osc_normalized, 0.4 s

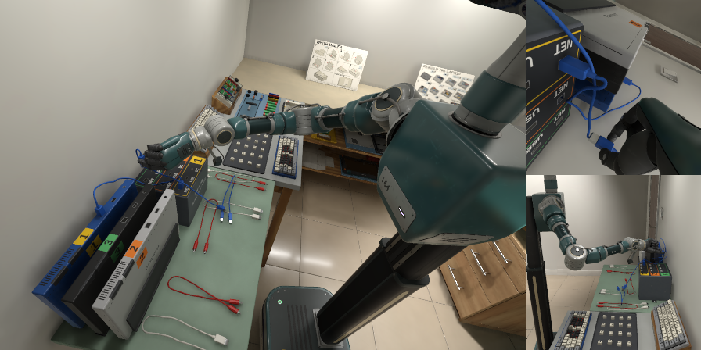R 675 -204 238, 95 -15 -28, 15 99 -2, 4, tips 18 32 124, 16 58 125, 7 45 63, -10 43 56, -22 41 51. Base. Camera 440 329 716, -14 -72 -68, -99 4 16

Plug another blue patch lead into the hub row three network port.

[0.002, 0.005, -0.205, -0.082, 0.021, -0.013, 1.00, 0.000, 0.000, 0.000, 0.000, 0.000, 0.000, 0.000, 0.000, 0.000, 0.000, 0.000, 0.000, 0.000, 0.000, 0.000, 0.000, 0.000, 0.000]
